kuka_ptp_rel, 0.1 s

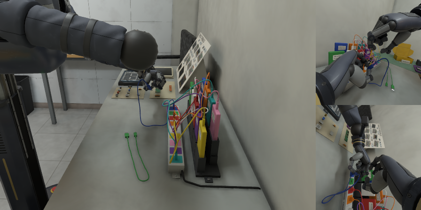R joints 78 12 -101 121 17 -78 53, 432 101 943, 50 -9 -86, 49 85 19, 13, tips 17 27 106, 17 67 107, 6 43 74, -10 40 66, -21 39 59. L joints 15 42 -34 91 133 -53 -47, 442 104 876, -29 -83 -48, -71 52 -47, 1, tips 18 -35 107, 19 -58 108, 6 -45 63, -10 -43 55, -22 -42 51. Torso joints 705. Base. Camera 382 -842 1265, 9 90 -44, 100 -9 1

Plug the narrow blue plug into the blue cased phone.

R: PTP_REL {A1 -0.18, A2 1.30, A3 -1.64, A4 -0.05, A5 -2.53, A6 3.34, A7 0.23}
R: GRIP(6.2)
L: PTP_REL {A1 0.05, A2 -0.01, A3 -0.06, A4 0.06, A5 -0.07, A6 0.08, A7 0.09}
L: GRIP(0.0)
